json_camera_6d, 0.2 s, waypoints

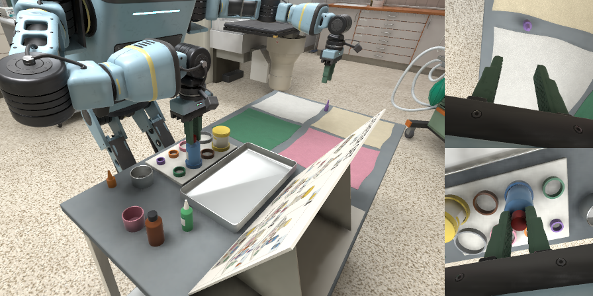R -79 -29 720, -3 84 54, -63 40 -66, 18. L 440 -292 1100, -2 84 54, -63 41 -67, 40. Base. Camera 472, 3 -84 -54
{"right": {"position": [-0.079, -0.029, 0.720], "rotation": [0.777, 0.362, -0.515, -0.629, 0.404, -0.665], "gripper": 0.018}, "left": {"position": [0.440, -0.292, 1.100], "rotation": [0.779, 0.352, -0.518, -0.626, 0.406, -0.666], "gripper": 0.040}, "base": [0.000, 0.000, 0.000]}

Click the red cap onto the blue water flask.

{"right": {"position": [-0.079, -0.026, 0.721], "rotation": [0.777, 0.363, -0.514, -0.628, 0.404, -0.665], "gripper": 0.000}, "left": {"position": [0.440, -0.291, 1.101], "rotation": [0.779, 0.352, -0.518, -0.626, 0.406, -0.666], "gripper": 0.040}, "base": [0.000, 0.000, 0.000]}
